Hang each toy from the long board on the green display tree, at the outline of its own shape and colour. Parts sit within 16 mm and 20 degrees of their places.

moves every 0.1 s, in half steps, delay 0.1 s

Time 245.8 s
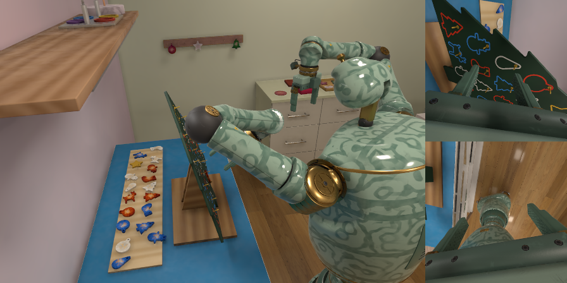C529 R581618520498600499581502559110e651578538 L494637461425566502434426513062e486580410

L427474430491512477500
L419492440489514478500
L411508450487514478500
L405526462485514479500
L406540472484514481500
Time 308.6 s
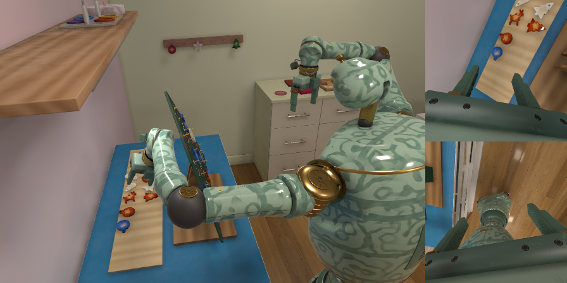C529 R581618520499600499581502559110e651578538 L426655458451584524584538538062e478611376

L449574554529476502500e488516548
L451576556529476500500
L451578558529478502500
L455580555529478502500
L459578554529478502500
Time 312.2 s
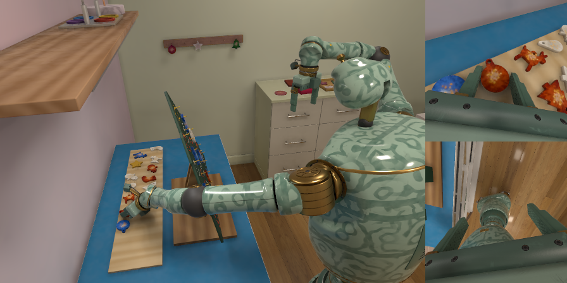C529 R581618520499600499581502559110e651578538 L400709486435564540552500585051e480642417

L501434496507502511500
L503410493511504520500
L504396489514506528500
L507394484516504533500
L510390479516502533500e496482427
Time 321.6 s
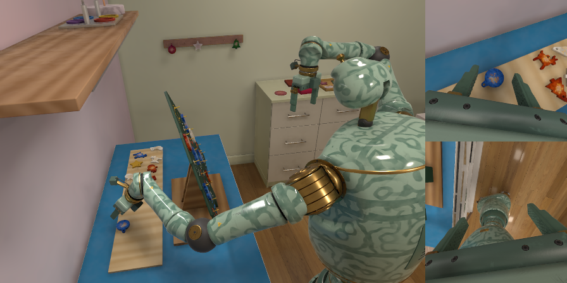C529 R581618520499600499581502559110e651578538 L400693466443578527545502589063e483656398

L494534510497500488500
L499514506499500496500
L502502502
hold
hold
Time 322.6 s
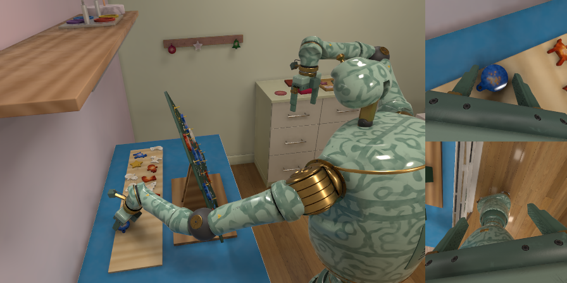C529 R581618520499600499581502559110e651578538 L399708468449582527546499589063e484657409

L502506498500500500460
L500502500500500500460
L500502500500500500460
L502502500500500500490
L502502500500500500490
L502502500500500500490
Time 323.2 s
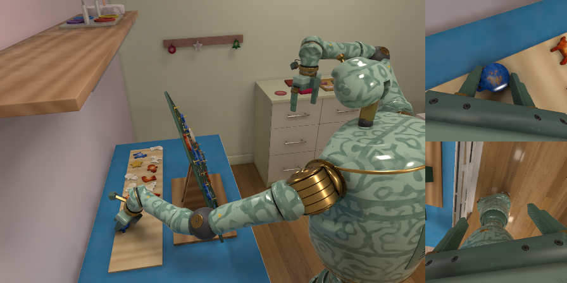C529 R581618520499600499581502559110e651578538 L399710467449582527546499589051e485657409

hold
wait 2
L500486498
L502466498
L511434493493506497500
L526414486485514495500
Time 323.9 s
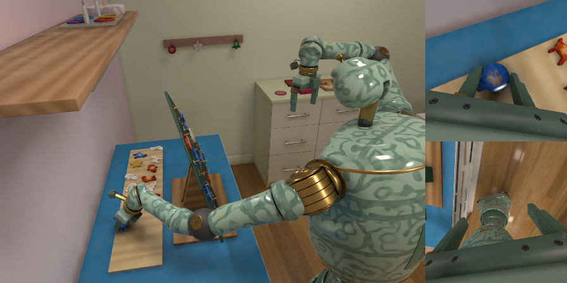C529 R581618520499600499581502559110e651578538 L399707467449582527546500589051e484657408

L538408477482520494500
L549410473482522494500
L555412471480520492500e490480465
L559410471480520492500e490478472
L561408470482520492500
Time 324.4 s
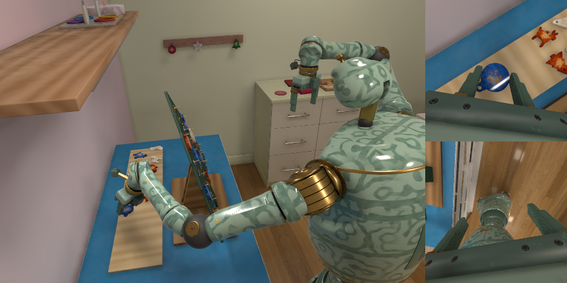C529 R581618519499600499581502559110e651578538 L410683462456587521560511579051e481652397

L563410470484518491500
L563410472484518491500
L566410473484518491500
L568412475484518491500
L570412474483518489500
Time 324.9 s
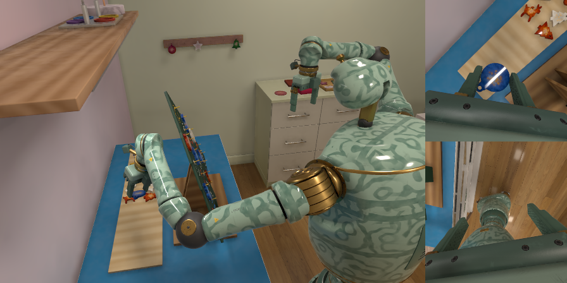C529 R581618520499600499581502559110e651578538 L426659454465592514573518566051e478642390

L571412478483518489500
L573414480483520489500e493404477
L578416483483520489500e499394476
L580420484485520489500e504400481
Re500502500 L580426490483520489500e508404492
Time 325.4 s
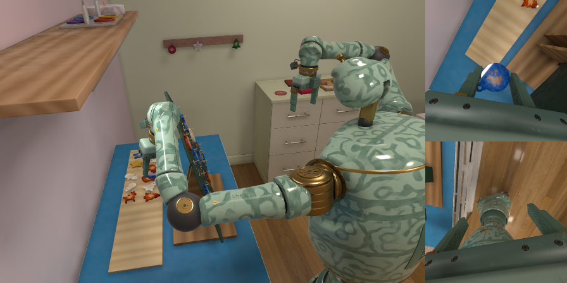C529 R581618520499600499581501559110e651577538 L446637448473596505585521548051e475620385

Re500500500 L579432495483520489500e514408499
L574440502486520491500e517414504
L572452509489520494500e524412505
L578460520487524497500e535400509
L584468528487528499500e543396517
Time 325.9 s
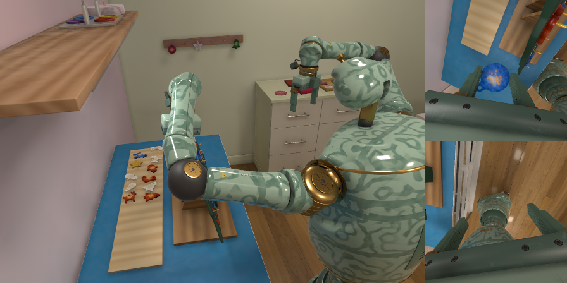C529 R581618519499600499581501559110e651578538 L466620448480598496594520528051e479596384

L586486545490528502500e534422535
L581508560493530506500e517458558
L569532571494530510500
L556548578497528515500
L544560580500526516500
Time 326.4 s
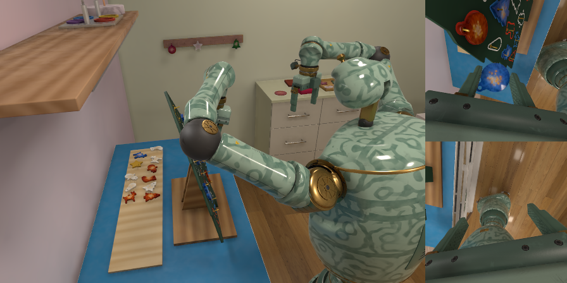C529 R581618519499600499581501559110e651578538 L487620461474596492596526501051e486579396

L536566580502526518500
L528572580502526520500
L522576581502524520500
L518576580504524520500
L513576579503524522500
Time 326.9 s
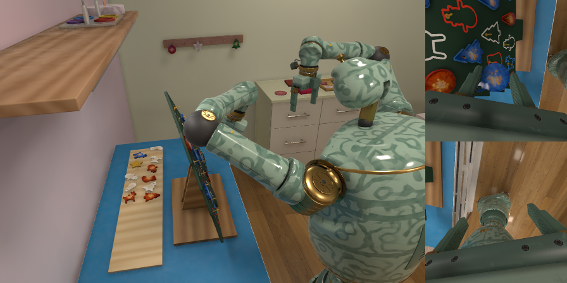C529 R581618520499600499581501559110e651578538 L496638483456590499588543479051e486585420

L511578579503526522500
L508580580500526520500
L505578579500528520500
L501578578499528523500
L497578577499530523500
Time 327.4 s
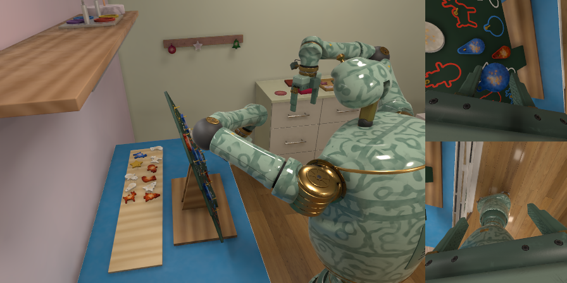C529 R581618520499600499581501559110e651578538 L499658504440579511570558459051e490601440

L494576573497532521500
L488570564495532522500
L483562555495532522500e517556521
L481550543494530520500
L482536531495526515500
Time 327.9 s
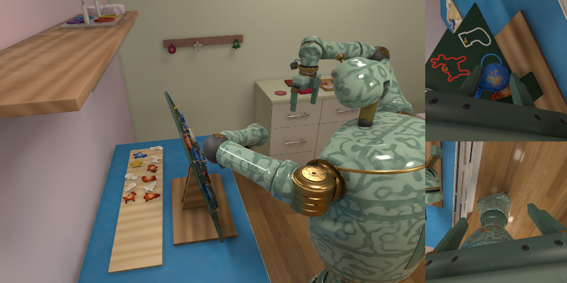C529 R581618520499600499581502559110e651578538 L496678523430567525543567440051e496620451

L489520515498514509500
L495508503499504504500
hold
hold
L489504496504498499500
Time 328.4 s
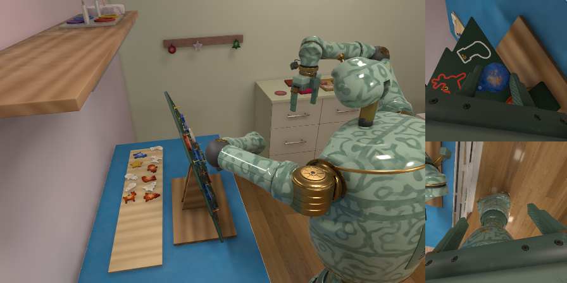C529 R581618520499600499581502559110e651578538 L493683527428562532529569433051e497624452

L478508495508498500500
L478506495
L483504496
L485504497
L483504496
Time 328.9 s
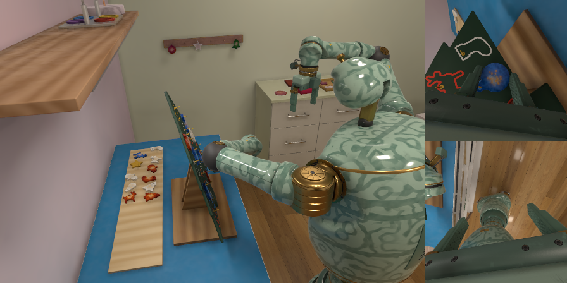C529 R581618520499600499581502559110e651578538 L489684527428561534530571436051e495625450

L481506496
L481506496
L485504497
L491502498
hold
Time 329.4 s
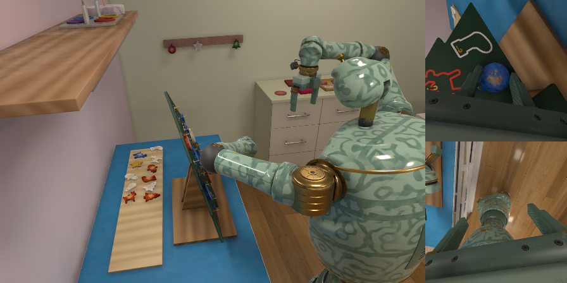C529 R581618520499600499581502559110e651578538 L484686526428561534530571436051e493626448

L500500498
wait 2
L502500498502500500510
L502500498502500500507
hold
L500498500
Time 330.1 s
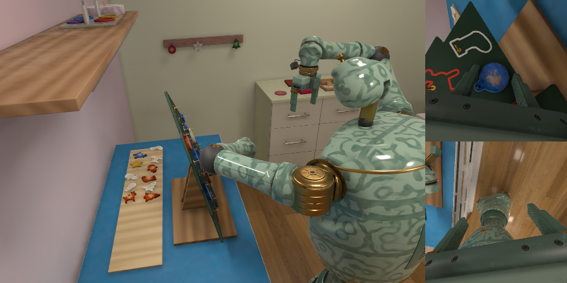C529 R581618520499600499581502559110e651578538 L484686526428560534530571437061e493626447

R505506505500504500471 L509496502
R512516518498510500500 L526490505
R521530532494520501500 L544474507504500499500
R530544544492528502500 L560450511512504497500
R538552551492532502500 L552430511516506497540
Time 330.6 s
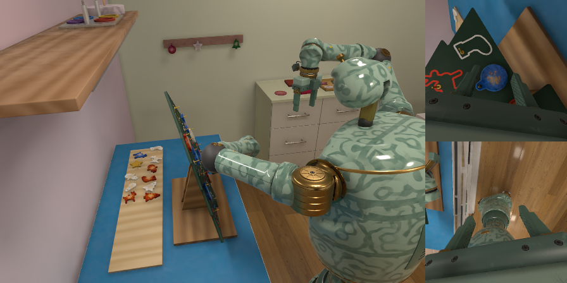C529 R584622523498600497585503552081e655581540 L489684527428560535530572438058e494625449

R539554557492534500500 L526416508520506496540
R540556559492536500500 L507406505521506495540
R540556559492536500500 L499400504522506497514
R540558559494536501500 L499396506522506497500
R540558561494536501500 L501394506521508495500
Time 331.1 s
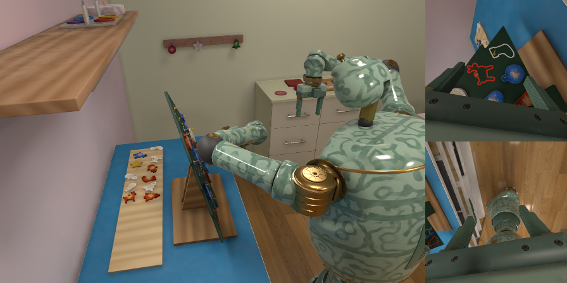C529 R594637539495599490597507522081e668594543 L496661529433555550529581450110e491615445

R540556561492536500500 L503394505521508495500
R540556559492536500500 L503396505524506497500
R540558559492534502500 L506396507524506497500
R540558561492534502500 L506394507524508497500
R540556559492536502500 L505392505524508497500
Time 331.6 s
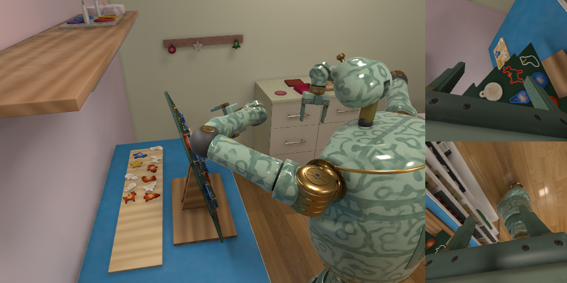C529 R604652555490598485599509488081e679605542 L497632530439545565530589466110e487604437

R540556559494536501500 L503394503524508497500
R540556559494536501500 L503394503523508495500
R538556559492536502500 L503394503523508495500
R537556555492534502500 L503394503524506497500
R534554554494534501500 L503394503524506497500
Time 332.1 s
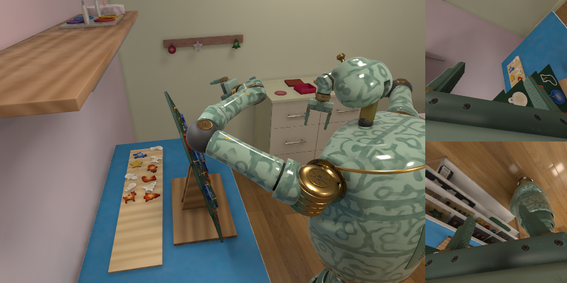C529 R614668572482597481589508455081e684613541 L498604532446532578532593484110e486596431

R531546546496530501500 L505398503522508497500
R524536536496524501500 L502406502520506498500
R515522521498516500500 L502424502516504497500
R506510509 L504442501514504497500
L502462500510504500500
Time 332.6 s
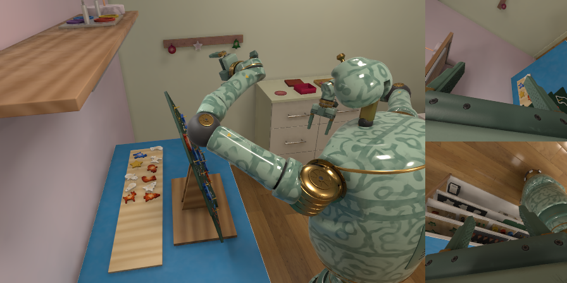C529 R621680583477595481575505434081e684617541 L499578533451519585535594499110e487590428

hold
L500496498
hold
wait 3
R500496498
hold
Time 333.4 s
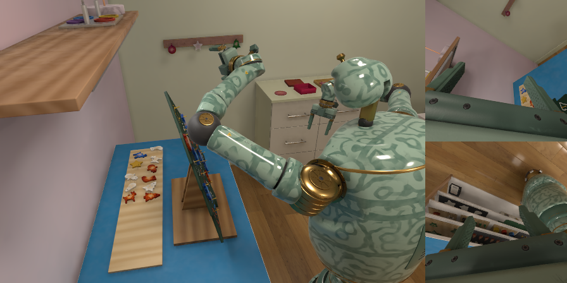C529 R621680583477596482575506434081e684617541 L499573533453515587535594503110e487590428

hold
hold
B500499501
B500497505
B501493511
L502500500 B502489518
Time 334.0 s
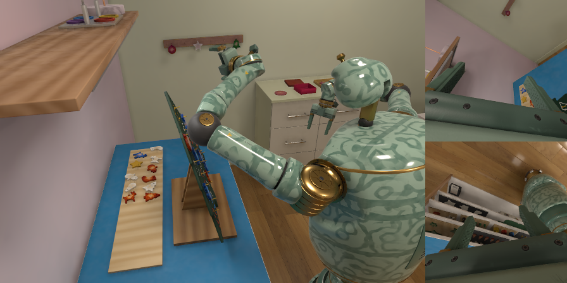C529 R621680584477596482575506434081e684617542 L499573532452515586535594503110e488590428

B502485524
B503482529
L502498498 B503479535
B504476540
B505472546
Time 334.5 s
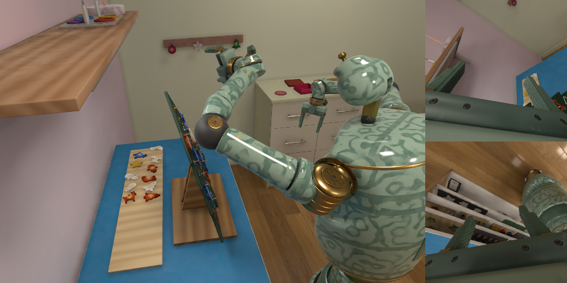C529 R610680590479596479581506442081e677617555 L494574527444515581534594506110e493590422

R502500500 B505469551
B506466556
B507463560
B507461564
B507459568
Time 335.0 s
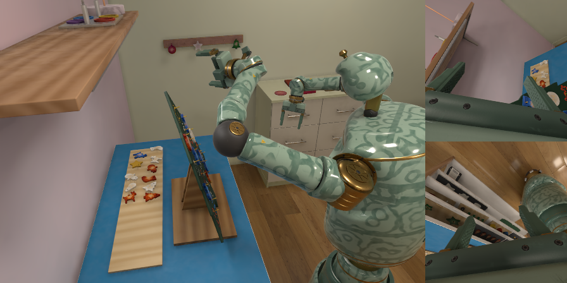C529 R588679600483596476591506459081e660617579 L486573515429515569532594513110e506590412

B508457572
B509455575
B510453577
B510451580
B510450582
